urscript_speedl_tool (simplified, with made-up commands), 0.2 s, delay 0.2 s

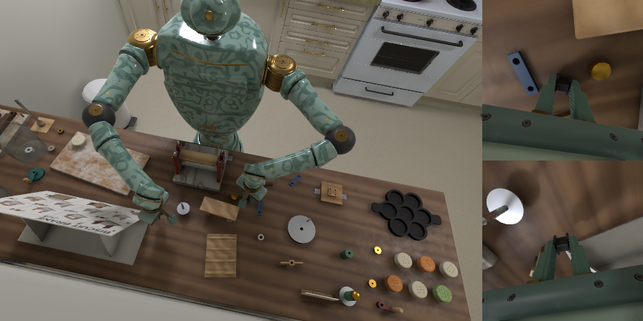R -229 953 294, -7 100 3, -40 0 -92, 21. L 105 989 384, 0 100 0, -79 0 62, 21. Base. Camera 1014, 7 87 48, 100 -8 0

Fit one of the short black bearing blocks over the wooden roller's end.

right: speedl(in_tool([0.000, 0.000, 0.000, 0.00, 0.00, 0.00]), a=5)
right: rq_move(255)
left: speedl(in_tool([-0.001, 0.003, -0.042, 0.00, 0.00, 0.00]), a=5)
left: rq_move(229)
set_base([0.000, 0.000, 0.00])
